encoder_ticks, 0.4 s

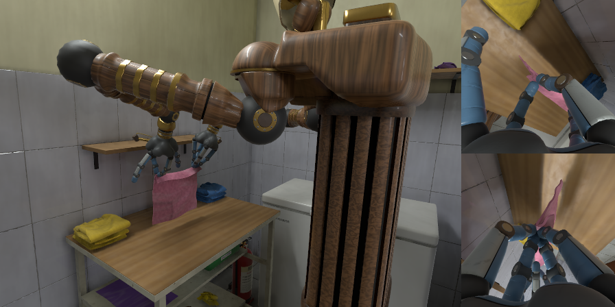R joints 58 86 -89 123 74 -70 -71, 671 -161 303, 36 27 -89, -73 67 -9, 8, tips 0 -18 179, 9 2 181, -3 10 183, -4 -4 181. L joints 39 107 -101 120 76 -63 -94, 676 70 302, 38 -11 -92, 92 0 38, 1, tips 0 8 179, 115 0 177, 0 -12 179, -115 0 177. Torso joints 386. Base. Camera -239 828 592, 56 -81 -17, -82 -58 3
2703,3030,1040,3450,2890,1256,1240,8,0,-18,179,9,2,181,-3,10,183,-4,-4,181,2490,3263,894,3415,2911,1335,980,1,0,8,179,115,0,177,0,-12,179,-115,0,177,386,0,0,2048

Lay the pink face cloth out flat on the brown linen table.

2698,3022,1028,3438,2841,1280,1240,0,0,-10,175,-8,0,172,0,-10,172,12,0,173,2482,3261,875,3402,2859,1353,997,0,0,0,174,115,0,177,0,0,172,-115,0,177,381,0,0,2048
